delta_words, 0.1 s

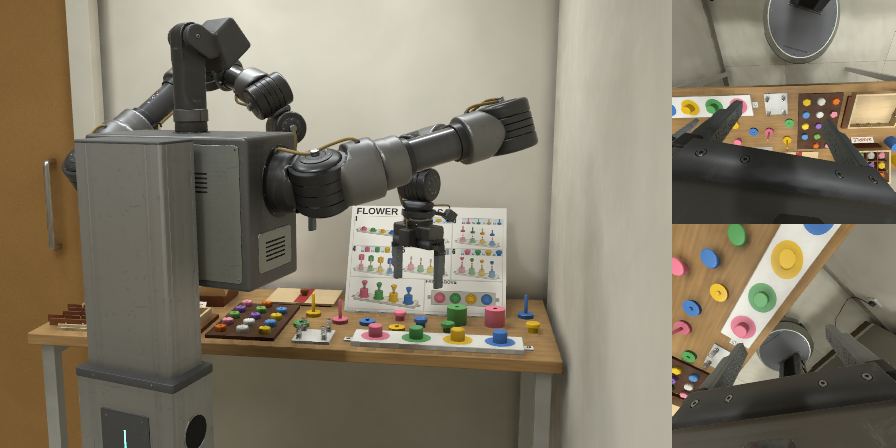R 177 402 1623, 0 100 0, 65 0 -76, 110. L -108 280 1636, 0 100 0, -90 0 43, 110. Base. Camera 574, 0 17 99, 100 1 0

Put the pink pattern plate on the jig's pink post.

R right 1 down 1 L right 1 B500500500
